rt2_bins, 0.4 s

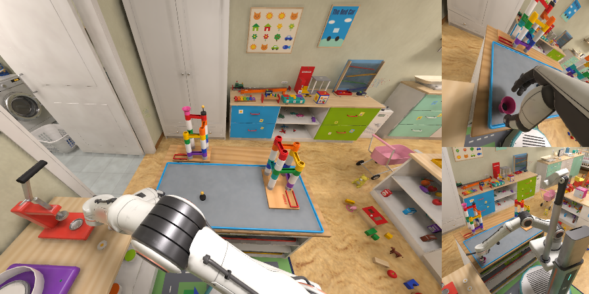R 248 642 866, 0 0 -100, 98 -22 0, 70, tips 21 21 177, 34 112 178, 9 112 178, -14 57 94, -30 55 85. Base. Camera 19 187 1633, 70 24 -68, 32 -95 0

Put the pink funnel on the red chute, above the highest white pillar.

0 129 128 99 128 128 128 125 128 128 128 128 128 128 128 128 128 128 128 128 128 128 128 128 128 128
